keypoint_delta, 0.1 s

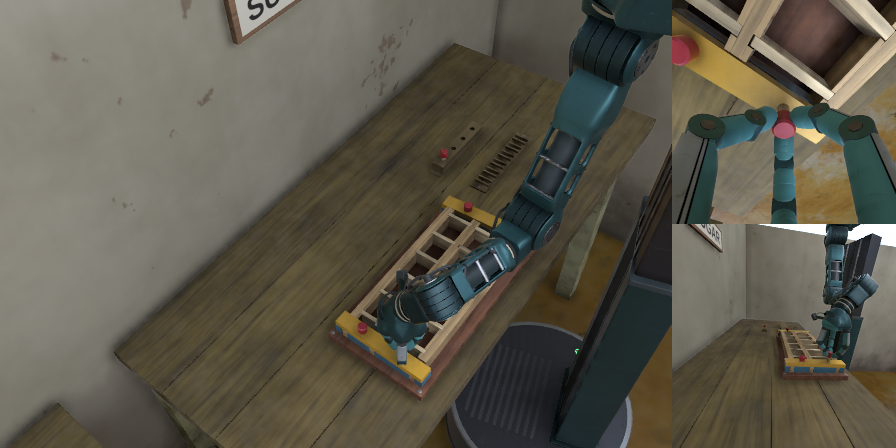R 45 1166 643, 0 100 -2, 83 -1 -56, 14, tips 0 -15 151, 13 8 152, -14 8 152. Base. Camera 1260, -6 77 64, 100 7 0

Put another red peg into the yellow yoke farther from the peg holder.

R500507501511500492488500508t500519489i475486483m526484481 B500500500
